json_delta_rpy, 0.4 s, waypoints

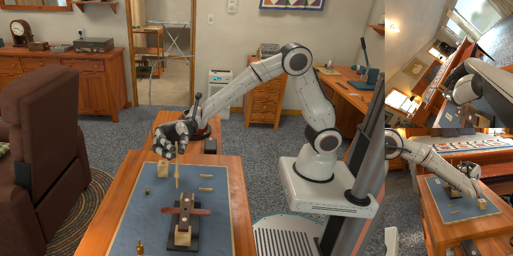R 612 328 1076, -33 94 0, 94 33 0, 4, tips 21 54 176, 34 80 178, 9 80 178, -15 60 80, -31 60 72. Camera 497 995 1508, 9 -88 -47, -99 -11 2

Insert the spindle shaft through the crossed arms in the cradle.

{"arm": {"position": {"x": -37.8, "y": 75.9, "z": 0.6}, "rotation": {"roll": -0.8, "pitch": 0.0, "yaw": 0.0}, "grip": 0.00, "thumb": {"thumb_x": 2.0, "thumb_y": 20.2, "thumb_z": -7.3}, "index": {"index_x": -1.7, "index_y": -10.6, "index_z": -3.7}, "middle": {"middle_x": 0.0, "middle_y": -8.5, "middle_z": -3.8}, "ring": {"ring_x": -0.3, "ring_y": 0.4, "ring_z": -0.1}, "little": {"little_x": 0.8, "little_y": -0.7, "little_z": 0.5}}}
